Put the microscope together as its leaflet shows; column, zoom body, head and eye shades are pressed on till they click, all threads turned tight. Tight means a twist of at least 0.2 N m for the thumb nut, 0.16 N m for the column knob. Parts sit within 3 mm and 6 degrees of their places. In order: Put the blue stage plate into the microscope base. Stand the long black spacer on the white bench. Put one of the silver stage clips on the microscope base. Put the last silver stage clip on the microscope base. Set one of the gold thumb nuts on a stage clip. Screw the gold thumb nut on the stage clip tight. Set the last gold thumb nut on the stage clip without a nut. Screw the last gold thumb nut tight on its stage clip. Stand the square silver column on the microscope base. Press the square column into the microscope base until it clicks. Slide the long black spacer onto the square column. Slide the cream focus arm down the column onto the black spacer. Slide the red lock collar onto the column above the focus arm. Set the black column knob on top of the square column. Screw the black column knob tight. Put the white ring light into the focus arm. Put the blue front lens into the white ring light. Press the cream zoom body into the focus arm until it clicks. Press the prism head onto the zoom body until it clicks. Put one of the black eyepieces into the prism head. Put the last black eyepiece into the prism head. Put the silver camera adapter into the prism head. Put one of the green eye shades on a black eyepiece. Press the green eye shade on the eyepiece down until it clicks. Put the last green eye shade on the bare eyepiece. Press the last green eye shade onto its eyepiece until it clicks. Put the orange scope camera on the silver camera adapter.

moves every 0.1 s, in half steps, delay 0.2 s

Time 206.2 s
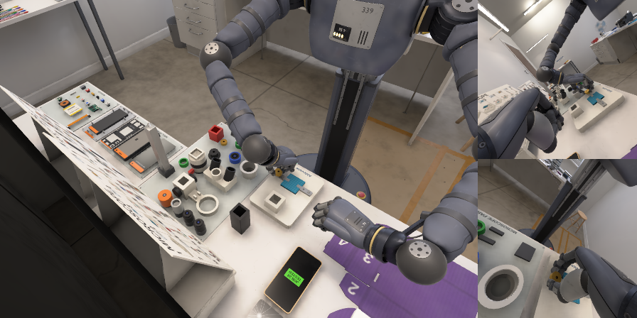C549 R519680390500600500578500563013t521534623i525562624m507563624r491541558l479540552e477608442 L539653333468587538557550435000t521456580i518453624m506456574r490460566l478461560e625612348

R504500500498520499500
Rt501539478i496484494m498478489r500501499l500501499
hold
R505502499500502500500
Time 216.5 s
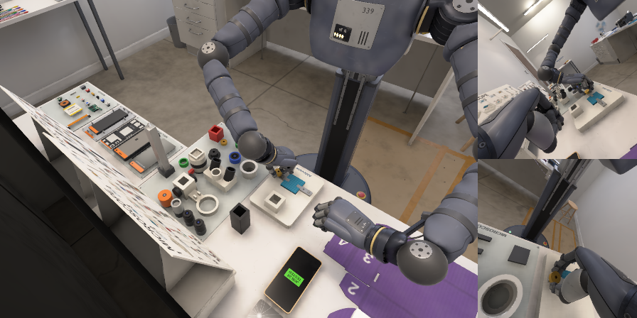C549 R519680390500600500590500543015t511533623i523563625m509563625r490541558l479540553e473610448 L539653333467586538557550435000t521456580i518453624m506456574r490460566l478461560e625613348

hold
R502500504500544500500t515537480i498479491m504485493r500502499e484498528
R502500504498580499500i497478491m505488495
R503500506498562499500
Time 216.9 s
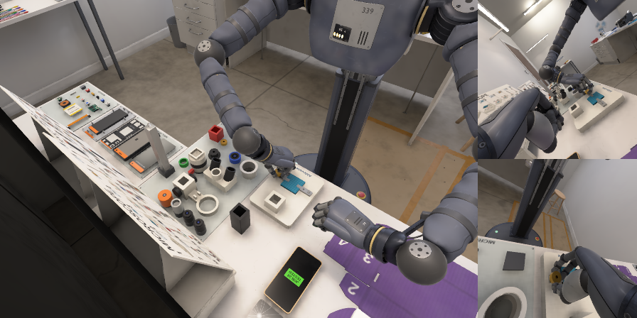C549 R519680390500600501595500532011t509534623i523563625m500557623r490541556l478541551e472610451 L539653333468587538557550435000t521456580i518453624m506456574r490460566l478461560e625613348

Rt517536481m502486493
Rt520535481m501483491
hold
R501500505499508502500t521536480i496478490m502485492
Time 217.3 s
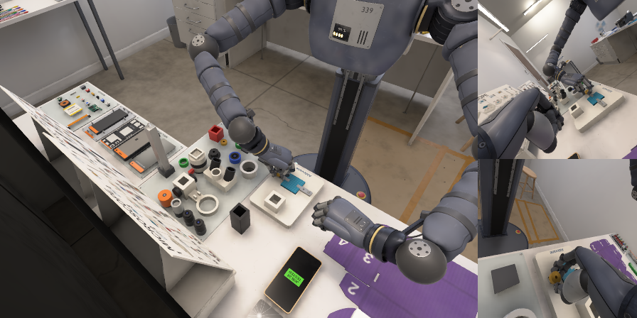C549 R519680390501600500600499495011t505535622i524563625m504560624r490543556l478541551e467610459 L539653333468587538557550435000t521456580i518453624m506456574r490460566l478461560e625612348

R501500505499542502500
R503500506500570500500t522536480i496477490e480492542
R502500513501554498500
R504498516500522500500t512534482i494477491m499486493
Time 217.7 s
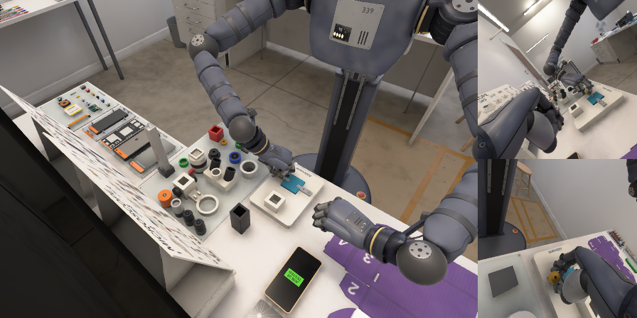C549 R520680389500600499599500484010t507536622i525563625m506559623r490543556l478541551e466610462 L539653333467586538557550435000t521456580i518453624m506456574r490460566l478461560e625612348

hold
Rt513529485m498486493
R503500515502500501500t513521489i495476490m497485492
hold
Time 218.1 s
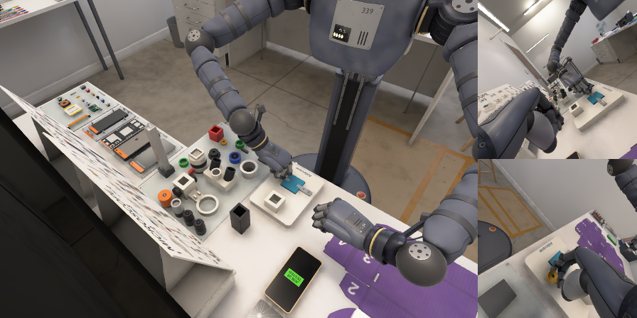C549 R520680389501600499592499460000t506551616i524562625m508554623r490543556l478541551e464609466 L539653332468586538557550435000t521456580i518453624m506456574r490460566l478461560e626612348

Ri497478491m497482491
Rm499481490
R494502510t512509496i498488495m501488493r500499502l500499501
Rt509487505i498504500m501502498r500498506l501499503
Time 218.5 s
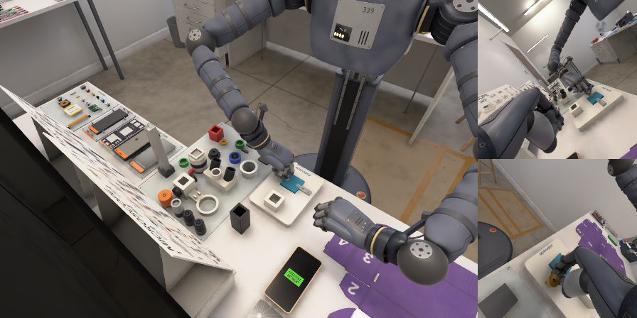C549 R521679390501600500592499460000t505553616i523556624m505557625r490543556l478541551e464609466 L539653333467586538557550435000t521456580i518453624m506456574r490460566l478461560e626612348

Rt506472508i500514501m500512500r500499506l501498507
Rt505469508i500517501m500512500r500498508l500499505
Rt507464509m500509501r500499505
Rt510463507i499506500r500499503l500500502
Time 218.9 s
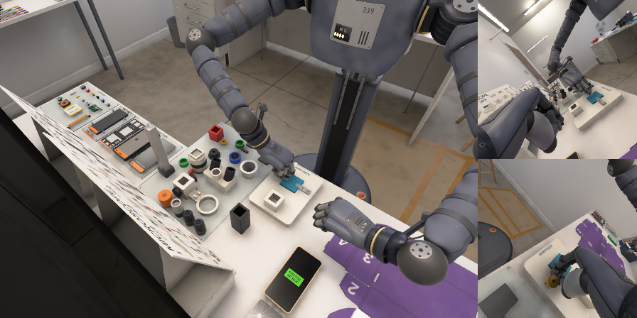C549 R520679389501600499592499460000t507553616i524559624m506562625r490541561l479540554e464609466 L539653333467586538557550435000t521456580i518453624m506456574r490460566l478461560e625612348

Rt514463506r500500501
Rt517461505i500499500r500500501
Rt519459504l501500501
Rt520459503
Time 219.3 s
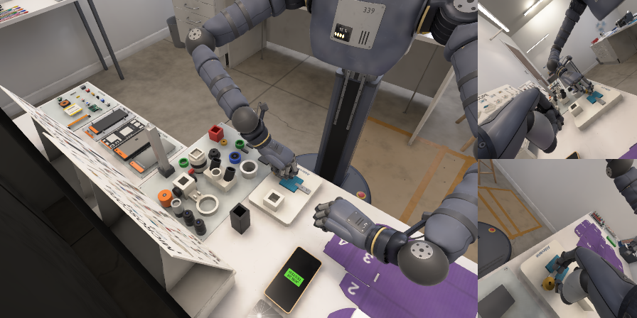C549 R521678389501600499592499461017t507539619i524571625m507571626r490540566l478539558e464608466 L540653333467586538557550435000t521456580i518453624m506456574r490460566l478461560e625612348

Rt520460502l500500501
Rt517461501l500500501
Rt517460501
Rt515460500
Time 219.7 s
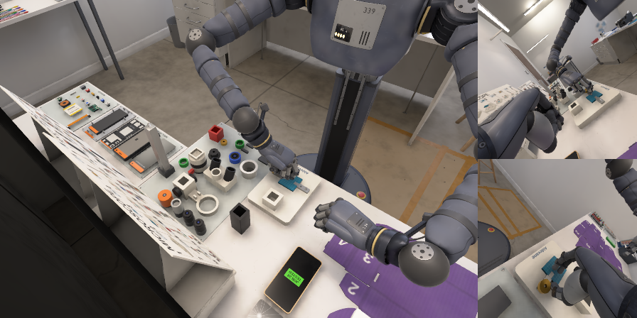C549 R522678387501600498592499461024t512531621i524571625m506571626r490540566l479539559e464608465 L540653332467586538557550435000t521456580i518453624m506456574r490460566l478461560e626612348

Rt512459500
R490512517t513459500
R496508507t512461499
R509494489t501502500
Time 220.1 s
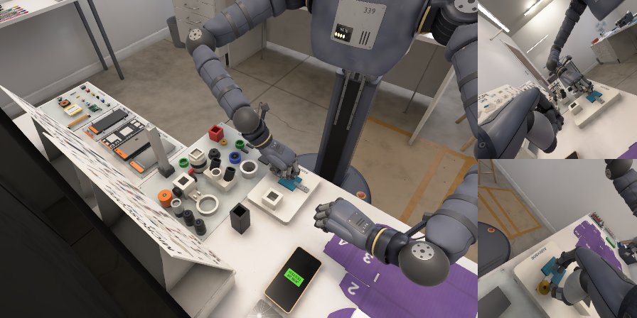C549 R522677387501600498592498461028t512528623i524571625m506571626r490540566l479539560e464608465 L540653332467586538557550435000t521456580i518453624m506456574r490460566l478461560e626612348

R515486483t493506501m500499499
R515480486t493511502i499497499m500496498r500500498l500500499 L510502499
R508474493t495505500i500501500m500501500r500500499l501500500
R500480500t498511500r499500500l501500500
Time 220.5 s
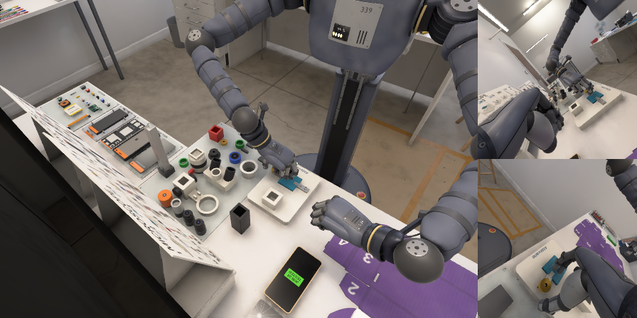C549 R521677387501600500592500460056t520500624i524571625m506571626r490540566l479539560e464608464 L539653333468587538557550434000t521456580i518453624m506456574r490460566l478461560e625612348

Rt499510500r500500501
Rt500511499 L500500504
Rt500513500 L501500503
Rt500507499i499496500m500496499r500500499l500500499 L501500503
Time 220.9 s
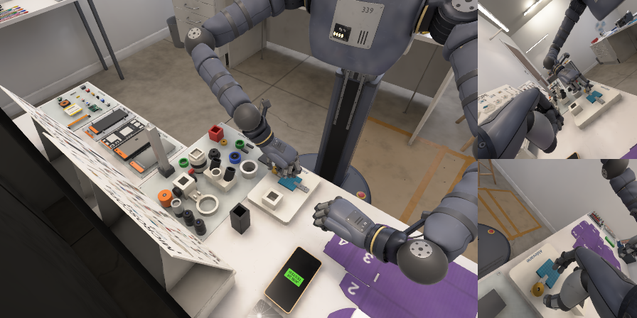C549 R522673386500600500592500460047t515509625i524571625m507572625r490540566l479539559e464606462 L539653333468587538557550435000t521456580i518453624m506456574r490460566l478461560e626612348

Rt500503500i500500501m500499500r499500500l499500500
Rt500504500i500499500m500498500r499500500
Rt500503500i500502500m500502500r500500501l500500501
R499500506t500501500i500502500m500503500l501500500
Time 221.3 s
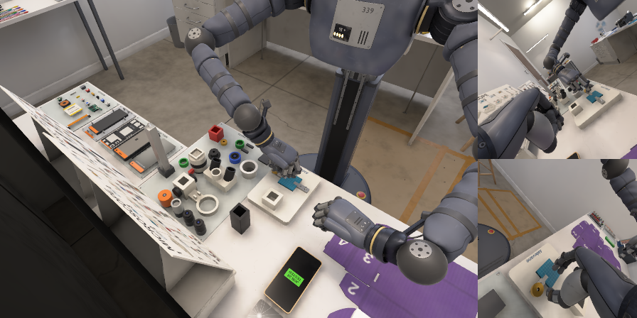C549 R522673386500600500592500460035t515520624i523569625m506569625r490540565l479539559e464606462 L539653333468587538557550435000t521456580i518453624m506456574r490460566l478461560e625612348

R483490520500492500500i500502500
R466482538500482500500m500501500
R445486558499470502500
R432498574500460500500e484490544
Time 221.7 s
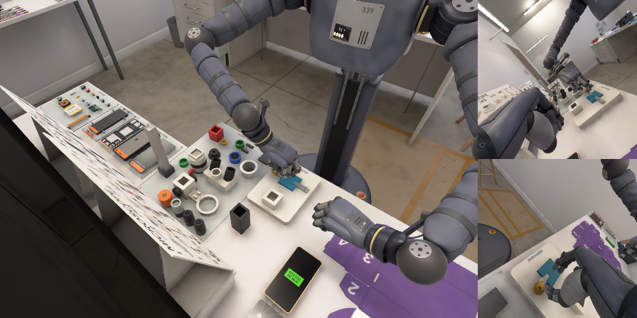C549 R521672387500600500593500462035t516522624i524572626m507572625r490540566l479539560e463606464 L539653333467587538557550435000t521456580i518453624m506456574r490460566l478461560e625612348

R426504579500452500500e487490539
R427508578502446501500e492492525
R430508573502444501500e495494516
R433510572502442501500e497494510
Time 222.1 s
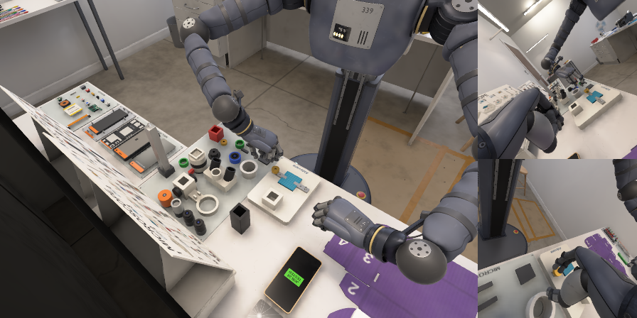C549 R507671401500600499599500489036t515521624i524572625m507572625r490540566l479539560e459603474 L539653333468587538557550435000t521456580i518453624m506456574r490460566l478461560e625613348

R432510574502442501500e497494510
R428510576502444501500e496492514
R424514578502450501500e496492519
R426518575502458501500e497494521
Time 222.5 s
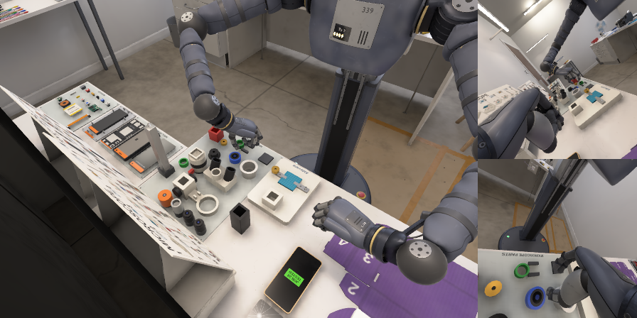C549 R492672416500600500595500530036t515521624i524572625m507572625r490540566l479539560e458601480 L539653333467587538557550435000t521456580i518453624m506456574r490460566l478461560e625612348

R444528560502470501500e499502509
R464534537502480501500
R484524519
hold
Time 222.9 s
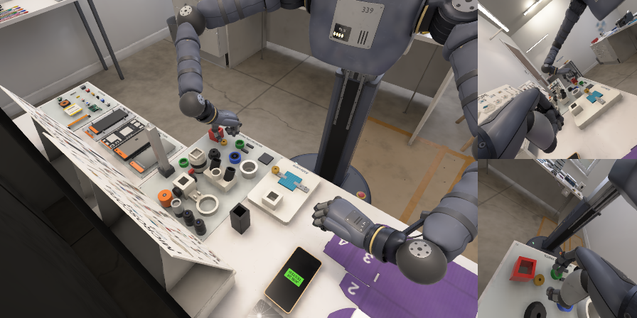C549 R477676430501600500582500557036t515521624i524572625m507572625r490540566l479539560e456600487 L539653333468587538557550435000t521456580i518453624m506456574r490460566l478461560e625612348

hold
hold
R502502501
R502502501
hold
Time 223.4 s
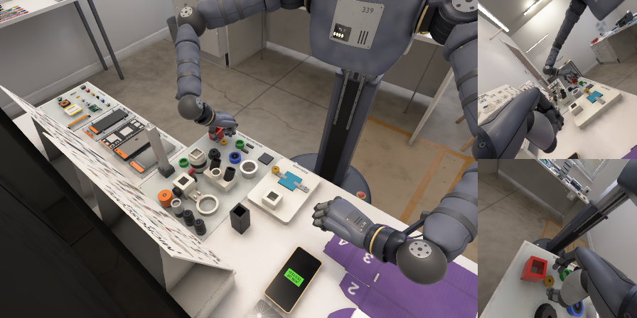C549 R475679432500600501580500561036t515521624i524572625m507572625r490540566l479539560e457600487 L539653333468587538557550435000t521456580i518453624m506456574r490460566l478461560e625612348

hold
R502514501
R502528501t500504500i500496500m500496500
R502534501t500505500i500495500m500495500
R502528501i500495500m500495500
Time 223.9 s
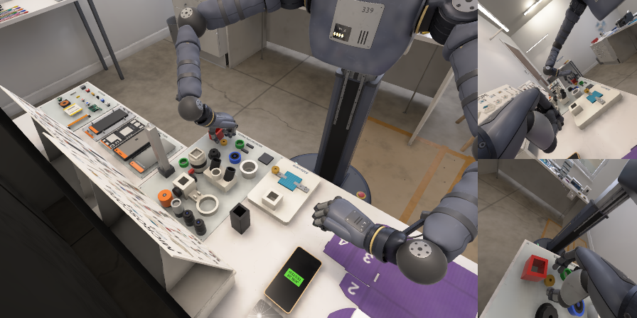C549 R475681432500600501580500560036t515521624i524572625m507572625r490540566l479539560e457601487 L539653333467587538557550435000t521456580i518453624m506456574r490460566l478461560e625612348

R501516503t499504500i500495500m500495500
R501506503t499504500i500495500m500495500
Ri500495500m500495500
Rt500501500i500494500m500495500
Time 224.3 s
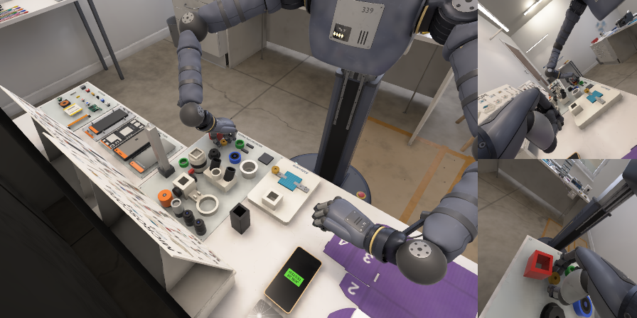C549 R475685432500600501580499561023t515527624i524565626m507566625r490540566l479539560e458604485 L539653333468587538557550435000t521456580i518453624m506456574r490460566l478461560e625612348

Rt501503499i500498499m500499499
Rt501511497i499496498m500497498r500500498l500500498
Rt502518495i499495498m499495497r500500497
Rt502518495i499493498m499493497r500500497l501500497
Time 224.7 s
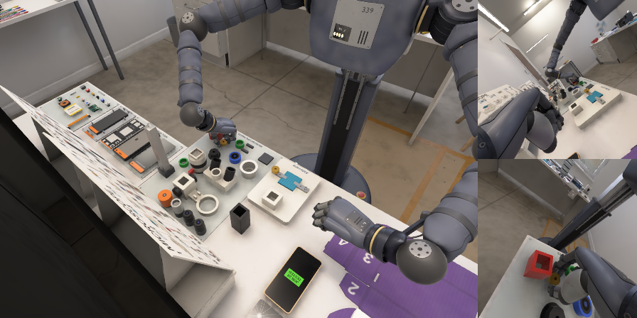C549 R475685432500600501580500561020t515527624i524562626m507563625r490540566l479539559e458604485 L539653333468587538557550435000t521456580i518453624m506456574r490460566l478461560e625612348

Ri499491497m499492497r500500497
Rr500500497l501501497
R504496500m500492497r500500497
R511476493t501516495r500500497l500500498
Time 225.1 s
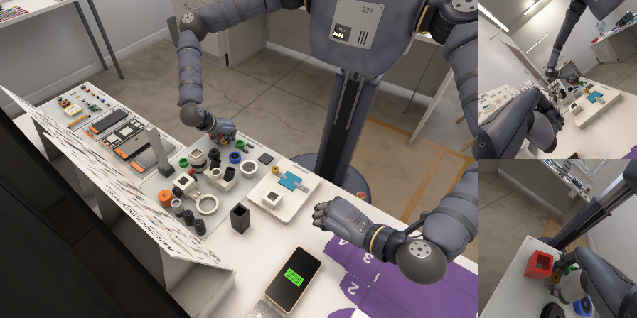C549 R475685432500600501580500561018t515530624i524563625m506563625r490540562l479539556e458604485 L539653333468587538557550435000t521456580i518453624m506456574r490460566l478461560e625612348

R523454481r500501497l500500498
R547450460500502500500
R569462441500504500500r500501498l500501498e507498437
R581474429500504500500e513504422
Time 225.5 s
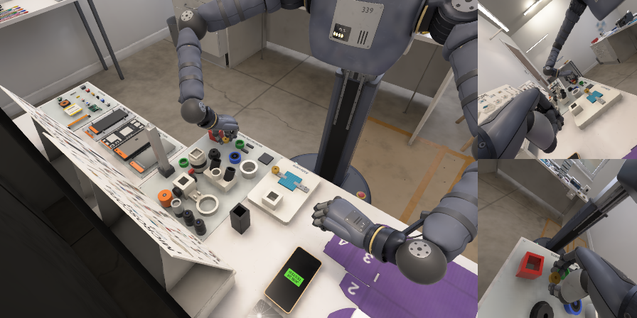C549 R478679429500600500580500560018t515530624i524562625m506563625r490540559l479540553e457602485 L539653333468587538557550435000t521456580i518453624m506456574r490460566l478461560e625612348

R582482427500504500500e520510419
R584488428500506500500r499501499l500501499e525514417
R582492427500506500500e531514416
R582492427498506499500e536514414
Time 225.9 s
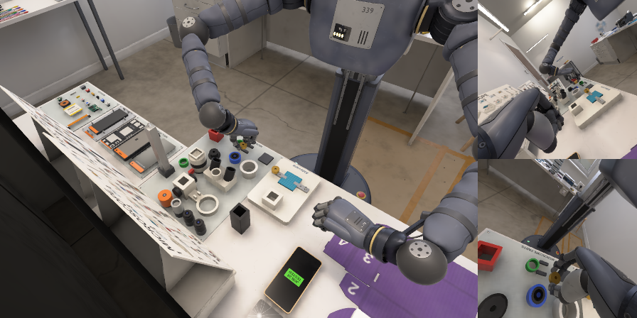C549 R495674414500600501582500558018t515530624i524562625m506563625r490541557l479541552e460602472 L539653333468587538557550435000t521456580i518453624m506456574r490460566l478461560e625612348

R582490427498506499500r500501499e541512418
R582490427500506500500e547510416
R584492428500506500500e554510416
R584494428e559508419
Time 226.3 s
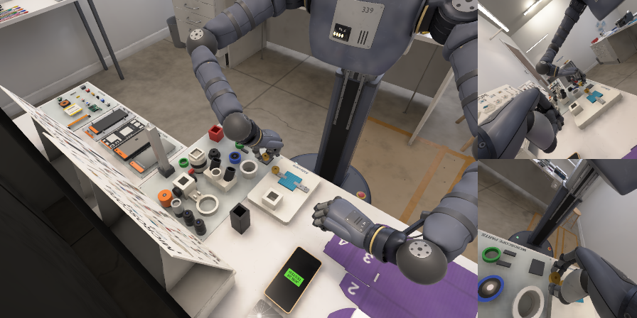C549 R512672399500600501584499554018t515530624i524562625m506563625r490542556l478542551e466605456 L539653333468587538557550435000t521456580i518453624m506456574r490460566l478461560e625612348

R582494427497504501500e565506420
R581498429497504501500e571508426
R575504435500504500500e577510431 L502500504
R551522456500502500500e563512451
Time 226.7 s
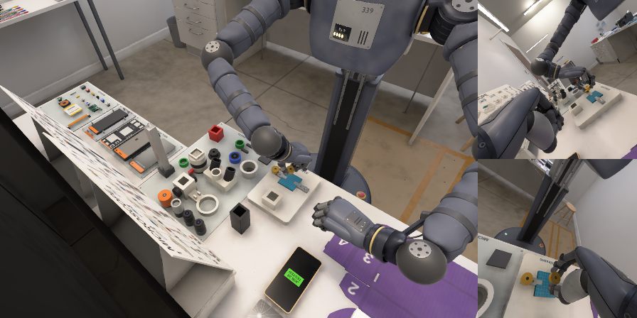C549 R530670383500600501586500551018t515530624i524562625m506563625r490542556l478542551e478606439 L539653333468587538557550435000t521456580i518453624m506456574r490460566l478461560e625612348

R525532480
R506526497
hold
hold
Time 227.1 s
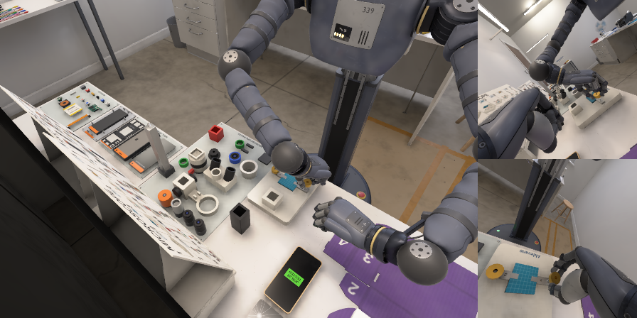C549 R539675375500600502586499550018t515530624i524562625m506563625r490542556l478542551e490608430 L539653333467587538557550435000t521456580i518453624m506456574r490460566l478461560e625612348

R502500504
hold
hold
hold
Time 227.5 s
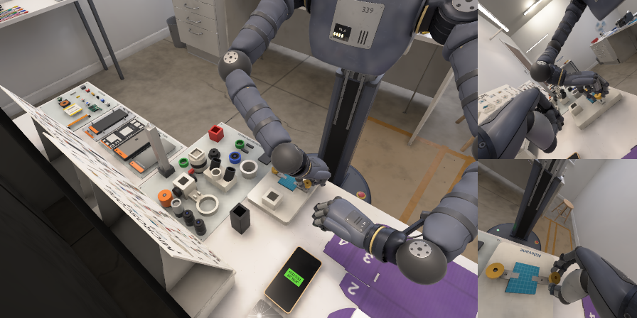C549 R539675375500600501587500550018t515530624i524562625m506563625r490542556l478542551e491609430 L539653333468587538557550435000t521456580i518453624m506456574r490460566l478461560e625612348

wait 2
R499504502498500499500
R496510502
R498516503498502499500
R500520504
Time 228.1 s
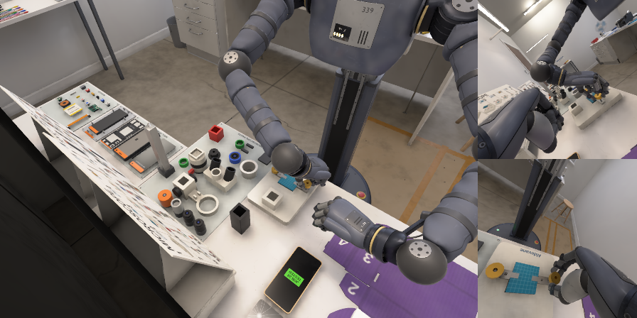C549 R539675375500600501587499550018t515530624i524562625m506563625r490542556l478542551e491609430 L539653333467587538557550435000t521456580i518453624m506456574r490460566l478461560e625612348

R502514504
R501506503
hold
hold
